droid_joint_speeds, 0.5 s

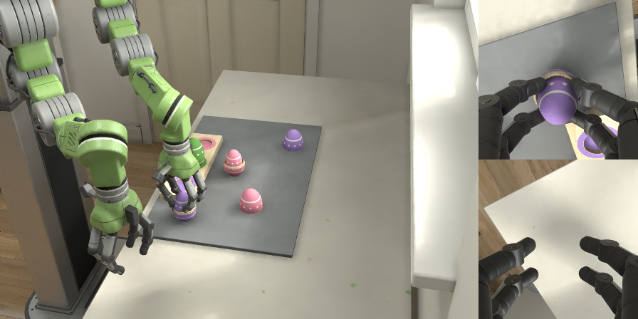R joints 45 -19 85 48 63 -152 -49, 370 -487 156, 0 0 -100, 39 92 0, 45, tips 19 -30 146, 18 30 146, -18 31 146, -18 -31 147. L joints -52 7 62 27 40 -118 75, 385 -198 62, 0 0 -100, -95 31 0, 21, tips 19 18 145, 18 -19 146, -18 -19 146, -18 19 146. Torso joints 684. Base. Camera 800 -1234 946, -21 79 -57, 97 23 -3

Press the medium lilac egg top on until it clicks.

[0.00, 0.00, 0.00, 0.00, 0.00, 0.00, 0.00, 0.64, 0.000, 0.000, 0.000, 0.000, 0.000, 0.000, 0.000, 0.000, 0.000, 0.000, 0.000, 0.000, 0.00, 0.01, -0.01, 0.00, 0.01, -0.01, -0.06, 0.78, 0.003, 0.024, 0.007, 0.000, -0.032, 0.009, 0.000, -0.029, 0.009, 0.000, 0.032, 0.010, 0.000, 0.000, 0.000, 0.000]
